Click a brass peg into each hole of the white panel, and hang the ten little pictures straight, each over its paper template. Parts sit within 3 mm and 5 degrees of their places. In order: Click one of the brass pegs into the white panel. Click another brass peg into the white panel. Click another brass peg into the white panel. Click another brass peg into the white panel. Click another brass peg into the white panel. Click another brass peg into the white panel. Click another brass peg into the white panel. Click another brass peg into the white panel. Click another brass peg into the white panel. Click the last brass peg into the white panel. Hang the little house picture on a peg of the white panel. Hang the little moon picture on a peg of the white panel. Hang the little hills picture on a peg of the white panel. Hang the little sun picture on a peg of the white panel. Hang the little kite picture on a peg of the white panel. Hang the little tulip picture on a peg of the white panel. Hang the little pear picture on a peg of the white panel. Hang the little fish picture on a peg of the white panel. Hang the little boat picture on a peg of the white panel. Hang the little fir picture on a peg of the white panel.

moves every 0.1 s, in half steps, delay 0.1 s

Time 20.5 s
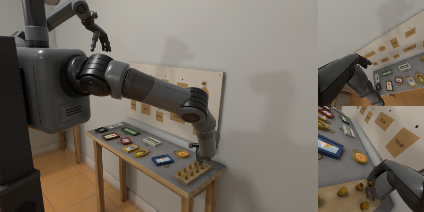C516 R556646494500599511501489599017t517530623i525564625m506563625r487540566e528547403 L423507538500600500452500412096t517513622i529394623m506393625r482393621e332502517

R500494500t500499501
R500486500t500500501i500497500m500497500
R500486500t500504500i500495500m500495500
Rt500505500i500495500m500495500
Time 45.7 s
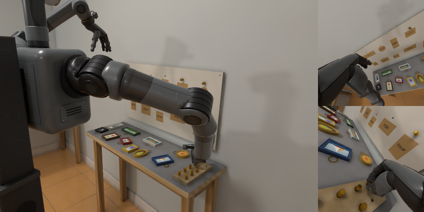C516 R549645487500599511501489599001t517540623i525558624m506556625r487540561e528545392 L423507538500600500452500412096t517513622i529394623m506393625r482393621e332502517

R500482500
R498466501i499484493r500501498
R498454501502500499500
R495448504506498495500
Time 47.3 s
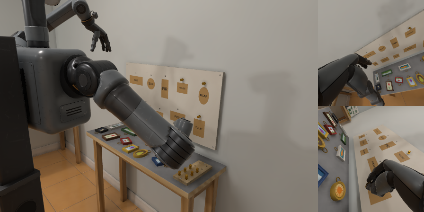C516 R533612507539573556468454583000t517540623i524558624m506556624r486543556e511570376 L423507538500600500452500412096t517513622i529394623m506393625r482393621e332502517

R462472553520494470500t505533482i498481491m500482490
R463472554522494469500t506536479i498479490m500480488
R466474555522494469500t506538477i498478489m500479487
R469476552519496469500
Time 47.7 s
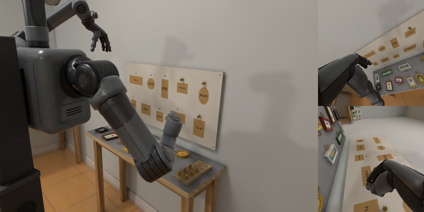C516 R526605519551553568453451573000t517540623i524558624m506556624r486543556e497586384 L423507538500600500452500412096t517513622i529394623m506393625r482393621e332502517

R473478552519496469500t506535480i498479490m500481488
R478482551519496469500t505531483i498481491m500482490
R482484550519498469500t504528486i499483492m500484491
R488486548519500469500t504526487i499484493m500485492
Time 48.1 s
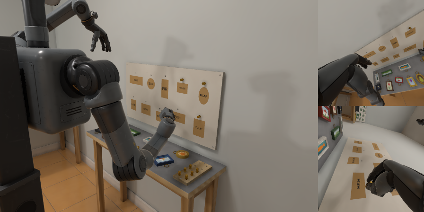C516 R521599531559529576439454565000t517540623i524558624m506556624r486543556e478596398 L423507538500600500452500412096t517513622i529394623m506393625r482393621e332502517

R493490545519500469500
R501492542518502470500
R507494537514502478500
R514496532507502485500e510488537
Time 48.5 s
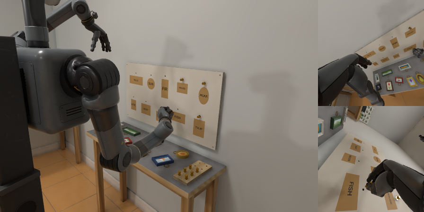C516 R519596541563503578429460558000t517540623i525558624m506556624r486543556e465597414 L423507538500600500452500412096t517513622i529394623m506393625r482393621e332502517

R511498519e517492517
hold
R500500497500500500500
R499498498
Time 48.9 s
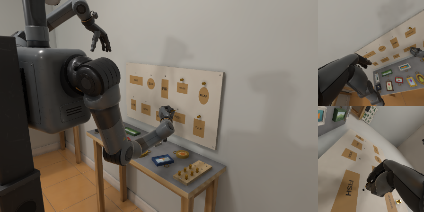C516 R521595546563497577427463558000t517540623i525558624m506556624r486543556e466595419 L423507538500600500452500412096t517513622i529394623m506393625r482393621e332502517

R501498502
R513498511502502499500
R523496518503504498500
R524496520503504498500e516490525
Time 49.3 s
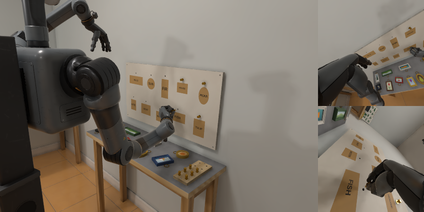C516 R522595547564496577427463558000t517540623i525558624m506556624r486543556e467595420 L423507538500600500452500412096t517513622i529394623m506393625r482393621e332502517

R520498517e520492517
R511500509e514494509
R509496506t504531485i498481492m500484491e508496507
Rt505534481i498479490m500482489e505496506
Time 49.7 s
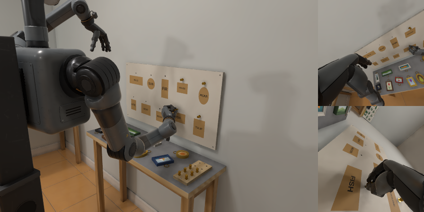C516 R525594549565494576428463558000t517540623i525558624m506555624r486543556e470593424 L423507538501600500452500412096t517513622i529394623m506393625r482393621e332502517

Rt505538478i498477489m500480488
hold
R503498500
R496498495
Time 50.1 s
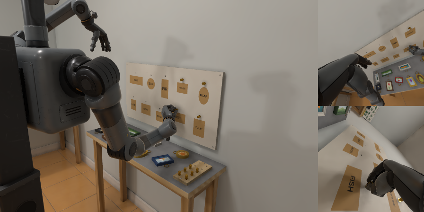C516 R525594549565494576428463559000t517540622i524558624m506555623r486543556e470593424 L423507538501600500452500412096t517513622i529394623m506393625r482393621e332502517

R495500496
R496500498t505532483i498480491m500483490
R502498503t504526488i499484493m500486493
R510496510
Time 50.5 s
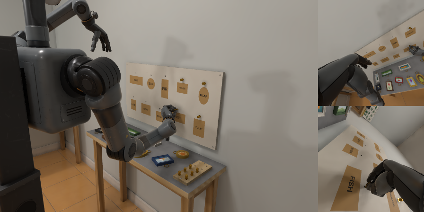C516 R525594549565494576428463559000t516540623i524558624m506555624r486543556e469593423 L423507538500600499452500412096t517513622i529394623m506393625r482393621e332502517

R510498510i499483493
Rt504531485i498481492m500484491
Rt505534481i498479490m500482489
Rt506538478i498477489m500480488
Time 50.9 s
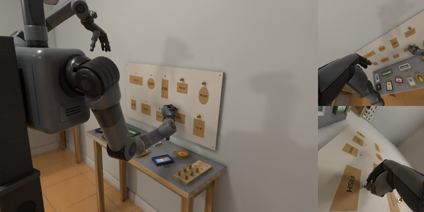C516 R525594549565494576428463559000t517540623i524558624m506555624r486543556e470593424 L423507537501600500452500412096t517513622i529394623m506393625r482393621e332502517

hold
R503498500
R496500495
R495504494
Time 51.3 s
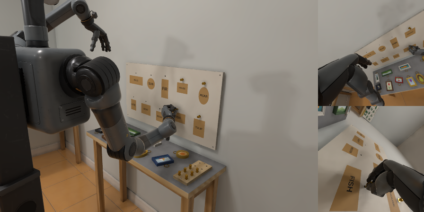C516 R525594549565494576428463559000t517540623i524557624m506555624r486543556e469593423 L423507538501600500452500412096t517513622i529394623m506393625r482393621e332502517

R498504494t505532483i498480490m500483490
R507500502t504526488i499483493m500486493
R513500511
R510500510
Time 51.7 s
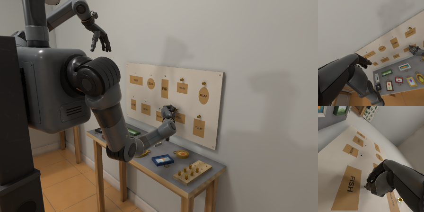C516 R525594549565494576428463559000t517540623i524558624m506555624r486543556e469593423 L423507538500600500452500412096t517513622i529394623m506393625r482393621e332502517

Rt504531484i498481491m500484491
Rt505535481i498479489m500483490
Rt506538478i498477488m500481489
R506500505
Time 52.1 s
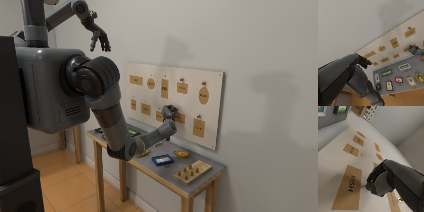C516 R526595549565494576428463559000t517540623i524557624m506555623r486543556e470593424 L423507538501600500452500412096t517513622i529394623m506393625r482393621e332502517

R500498500
R496498495
R495498494
R496496495t505532483i498480491m500484491
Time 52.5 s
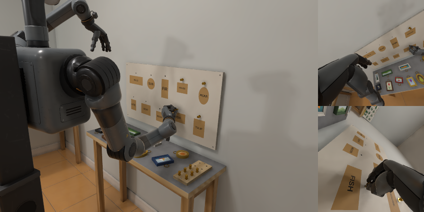C516 R525594549565494576428463559000t517540623i524557624m506555624r486543556e469593423 L423507538500600500452500412096t517513622i529394623m506393625r482393621e332502517

R505496504t503527488i499483493m500487493
R513498511
R510500510
Rt504531484i498481491m500485492
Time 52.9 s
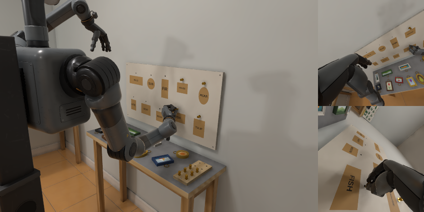C516 R525594549565494576428463558000t517539623i524557624m506555624r486543556e470593423 L423507538501600500452500412096t517513622i529394623m506393625r482393621e332502517

R510500507t505535481i498479490m500483491
Rt506538478i498477488m500481489
R509500506
R503500500
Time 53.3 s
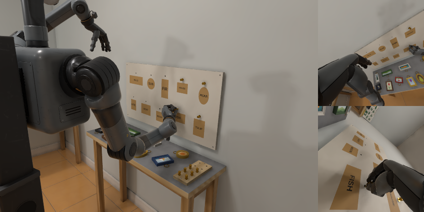C516 R526594549565494576428463558000t517540623i524557624m506555624r486543556e470593423 L423507538501600500452500412096t517513622i529394623m506393625r482393621e332502517

R496502495
R493504498
R491504501t505532483i498480491m500484491
R500500507t503526487i499483492m500487493
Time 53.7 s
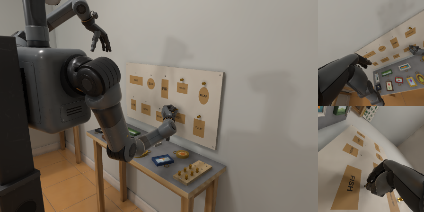C516 R525594549565494576428463559000t517540623i524557624m506555624r486543556e469594423 L424508538500600499452500412096t517513622i529394623m506393625r482393621e332502517

R511498512
R511500509
Rt505531484i499482491m500485492
Rt506535481i498480491m500484491
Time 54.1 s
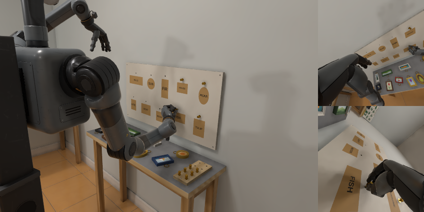C516 R525594550565494576428463559000t516539623i524557623m506555624r486543556e470593424 L423507538501600500452500412096t517513622i529394623m506393625r482393621e332502517

Rt506539478i498478489m500482489
R506500505
R500500500
R496500495
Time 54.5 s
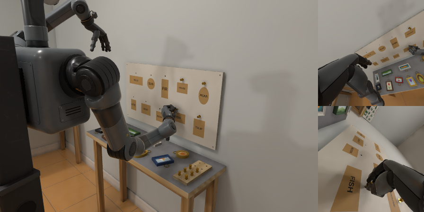C516 R525594550565494576428463558000t516539623i524557624m506555623r486543556e469593424 L423507538501600500452500412096t517513622i529394623m506393625r482393621e332502517

R494498495t506536480i498479489m500483490
R495496496t505529486i499482492m500486493
R504496505t504527488i499484493m500487494
R511498512
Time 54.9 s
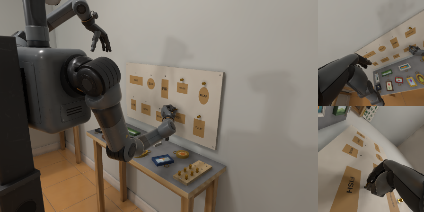C516 R524594549565494576428463559000t516539623i524557624m506555624r486543556e469594423 L423507538500600499452500412096t517513622i529394623m506393625r482393621e332502517

R511500509m500487493
Rt505531484i498481491m500485491
Rt506535481i498479490m500483490
Rt507538478i498477489m500481489
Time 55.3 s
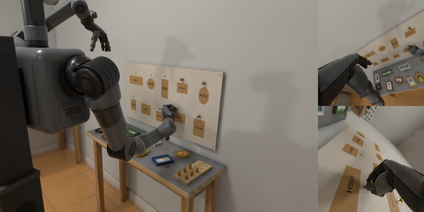C516 R525594550565494576428463558000t516539623i524557624m506555624r486543556e470593424 L423507538501600500452500412096t517513622i529394623m506393625r482393621e332502517

R505500504
R493500488
R481502474i498477488
R482502479t506535480i498478489m500483490
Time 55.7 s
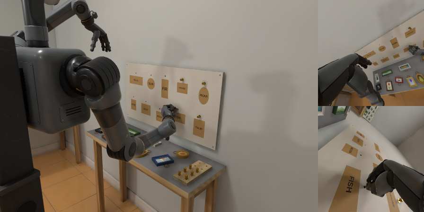C516 R524594549565494576428463559000t517540623i524557624m506555624r486543556e469594423 L423507538500600500452500412096t517513622i529394623m506393625r482393621e332502517

R490498490t504529485i499482491m500486492
Rt504527488i499483492m500487493
hold
hold
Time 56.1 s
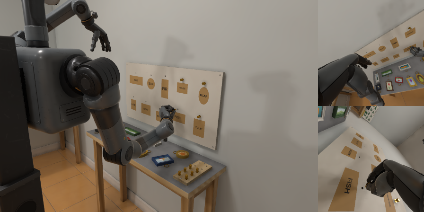C516 R522594546565494576428463559000t517539623i524557624m506555624r486543556e467595419 L423507538500600500452500412096t517513622i529394623m506393625r482393621e332502517

hold
R508502511502502499500
R517506520503504498500e512492526
R519504523e518490524
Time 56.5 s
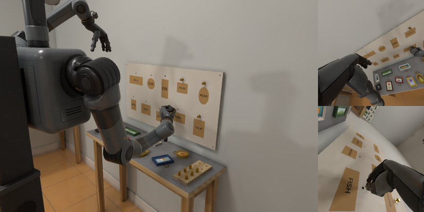C516 R523594547565493575428463559001t516539623i524557624m506555624r486543556e467594421 L423507538500600500452500412096t517513622i529394623m506393625r482393621e332502517

R519502519e517490520
R511500509e508494511
Rt505530485i499482492e504498505
R502500503t505534482i498480490m500485491
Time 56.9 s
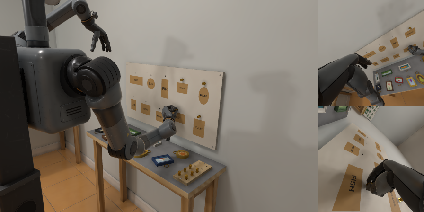C516 R526595550566492575428463559001t516539623i524557624m506555624r486543556e470593425 L423507538500600500452500412096t517513622i529394623m506393625r482393621e332502517

Rt506537479i498478489m500483490
Rt506539477m500482489
R508500504i498477488
R514500509
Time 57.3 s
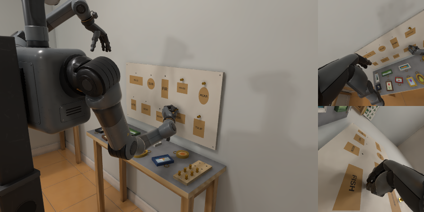C516 R526595551566492575428463559000t516539623i524557624m506555624r486543556e470593425 L423507538500600500452500412096t517513622i529394623m506393625r482393621e332502517

R523502518
R532504524500502500500
R530504520t507539476i498480491m500481489
hold
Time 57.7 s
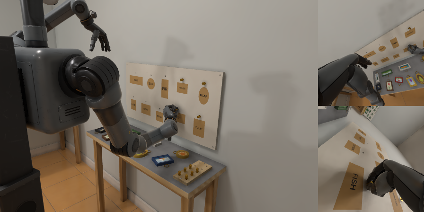C516 R528595552566491575428463559000t516540623i524557623m506555623r486543556e472591428 L422507537501600500452500412096t517513622i529394623m506393625r482393621e332502517

hold
L511504509
R522504514t505530484i499484493m500485492
R513502508t502511496i500494498m500494498
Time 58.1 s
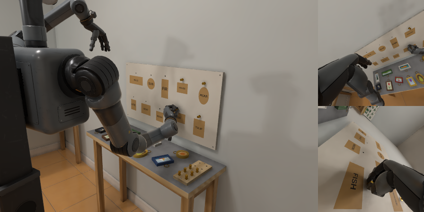C516 R528595552566491575428463559000t516541622i524558624m506556624r486543556e472591428 L422507537501600500452500412096t517513622i529394623m506393625r482393621e332502517

R501500502500500500500t500499500i500499500m500499500 L506504508
R500500503t500498500i500501500m500500499
Rt500499500m500501500
R503502500t500499500i500502500m500502500
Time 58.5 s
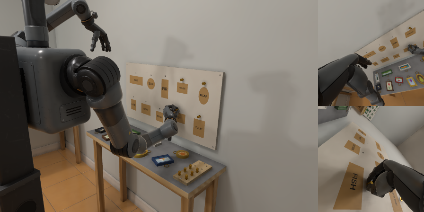C516 R528595552566491575428463559003t516538623i525559624m506557624r486543556e472592427 L423507538500600500452500412096t517513622i529394623m506393625r482393621e332502517

Rt500493500i501506500m500506500r500499502
R500502500t500485500i501513500m500514500r500499505
R496502498t500486501i501515500m500517501r500499505
R484500485t501488501i501508500m500510501r500499505
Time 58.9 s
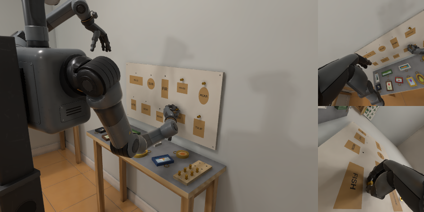C516 R528595552566491575428463559016t516532623i525566624m506564624r487542558e471592427 L423507538500600500452500412096t517513622i529394623m506393625r482393621e332502517

R472500471t501503500i500496500m500497500r500498506
R465502456498500507500t500507500i499489500
R468502446493498515500t500507500m500495500
R482504444488498524500m500496500r500500501
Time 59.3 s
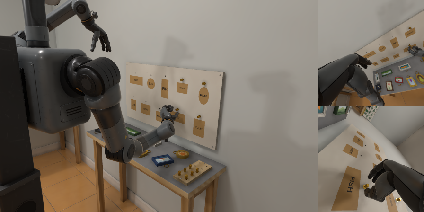C516 R523595546566494575429462559026t517527623i526569625m506569624r487540565e467595420 L423507538500600499452500412096t517513622i529394623m506393625r482393621e332502517

R496508446484498529500t500499500i500501500m500501500
R506512446482498530500t501506498i500497499m500497499r500500499
R509514444482500533500t500501500i500499500m500498500r500500501
R514514441482500533500t500504499i500498499m500498499r500501500
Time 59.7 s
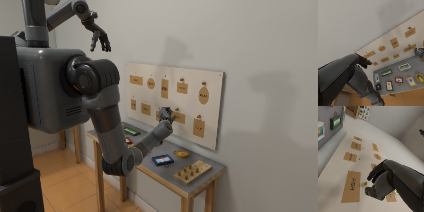C516 R521597535565512575435456563020t517529623i525565624m506567624r487540566e471597403 L423507538500600499452500412096t517513622i529394623m506393625r482393621e332502517

R518518437484500532500t501513496i500494498m500494498r500501498
R524522435482502530500t500498501i500500501m500499501r500500501
R527524436481502531500t500501500i500500501m500499500r500499500
R532524435481502531500t499491502i500503501m500502501r500499501
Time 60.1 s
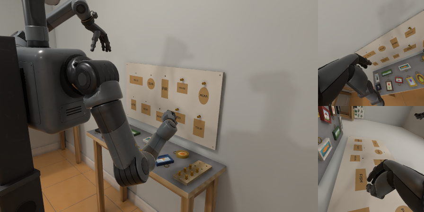C516 R525603520558541571449451570006t518539621i525560623m506562623r487541565e484593386 L423507538500600499452500412096t517513622i529394623m506393625r482393621e332502517

R533528434481504531500
R534530435480506530500m500501501
R537530436480506530500t500498501 L500500500
R538532437480506530500
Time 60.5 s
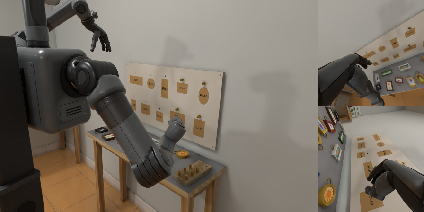C516 R531610505547563561463451579016t517530623i525563624m506564624r487540566e499580372 L423507538500600500452500412096t517513622i529394623m506393625r482393621e332502517

R540532439480506530500
R538534443478506528500
R537536446477508529500
R535536450476508528500
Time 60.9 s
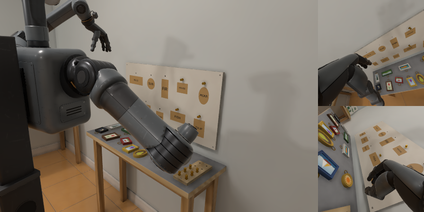C516 R539618491533581548477458588017t517530624i525563624m506564625r487540566e511564365 L423507538500600500452500412096t517513622i529394623m506393625r482393621e332502517

R533536454477508526500
R532536459477508526500
R530538466474510526500
R526536471476510525500
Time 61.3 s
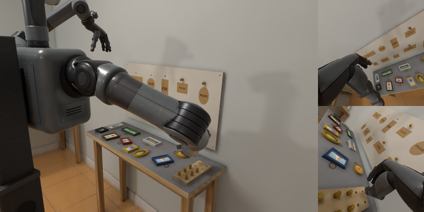C516 R545627480517594531490470595017t517530624i525563624m506564625r487540566e521547368 L423507538500600500452500412096t517513622i529394623m506393625r482393621e332502517

R524536475476510522500
R519538479482508516500
R512534486488504511500
R502524493
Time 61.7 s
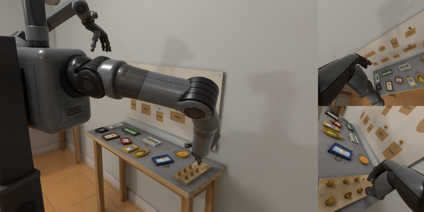C516 R550635474503599514501486599017t517530624i525563624m506564625r487540566e527535379 L423507538500600500453500412096t517513622i529394623m506393625r482393621e332502517

hold
R497502500497500500500
hold
R498498501500500500500
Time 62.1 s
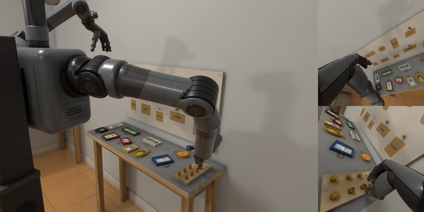C516 R551638473500599511502489599017t517530624i525563624m506564625r487540566e528535382 L423507538500600500452500412096t517513622i529394623m506393625r482393621e332502517

R497500500
hold
hold
R493512498
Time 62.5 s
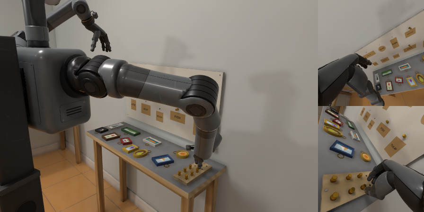C516 R551638473500599511502489599017t517530624i525563624m506564625r487540566e528535382 L423507538500600500452500412096t517513622i529394623m506393625r482393621e332502517

R488524497
R490528497
R496526498
R499516498
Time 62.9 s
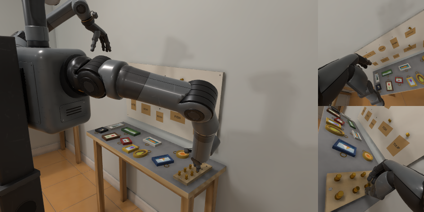C516 R549642473500599511502489599017t517530624i525563624m506564625r487540566e527539381 L423507538500600500452500412096t517513622i529394623m506393625r482393621e332502517

R500504500
hold
Rt500504500i500498500m500497500
Rt500506500i500496500m500495500
R500500500t500506500m500495500
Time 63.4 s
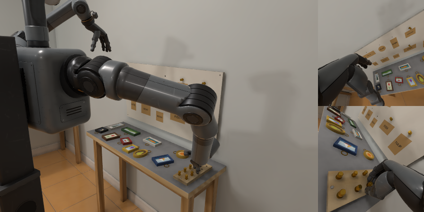C516 R549644473500599511502489599016t517530624i525563624m506563625r487540566e527540381 L423507538500600500452500412096t517513622i529394623m506393625r482393621e332502517

Rt500505500i500496500m500495500
Rt500505500i500496500m500495500
Rt500500499i500496500m500500499
Rt500500499i500495500m500501499
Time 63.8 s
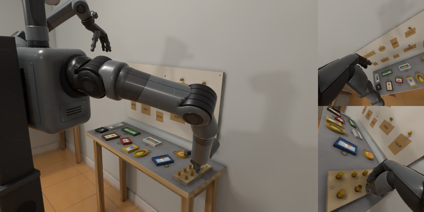C516 R549644473500599511502489599006t517536624i525558625m506558625r487540566e527540381 L423507538500600500452500412096t517513622i529394623m506393625r482393621e332502517

Rt501511497i500497499m500494498
Rt503528489i499490495m500486494r500501498
Rt505535484i499486493m500483492r500500497
Rt504532485m500483491r500500497
